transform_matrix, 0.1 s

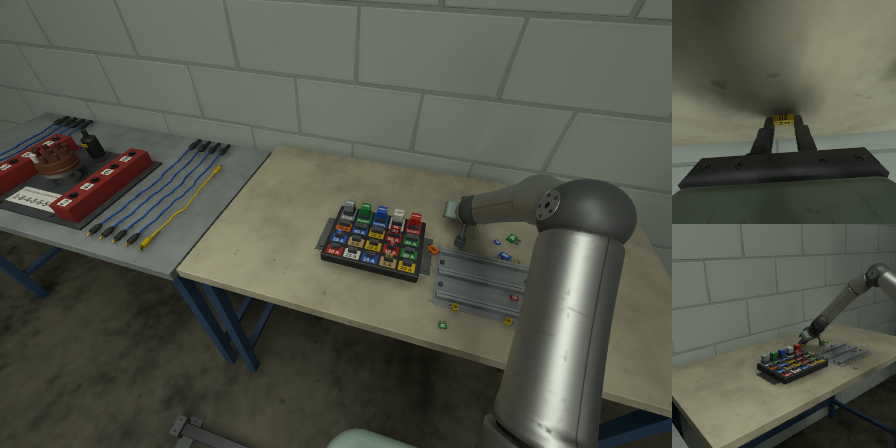R 795 -1 19, 70 1 -71, -1 100 0, 28. Base. Camera 11 173 689, 67 20 -71, 28 -96 0
matrix: -0.710 -0.009 0.704 0.795 -0.004 1.000 0.008 -0.001 -0.705 0.003 -0.710 0.019; gripper: 0.028
base: 0.000 0.000 0.000

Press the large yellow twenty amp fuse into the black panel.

matrix: -0.720 -0.033 0.694 0.794 -0.021 0.999 0.025 0.003 -0.694 0.003 -0.720 0.038; gripper: 0.001
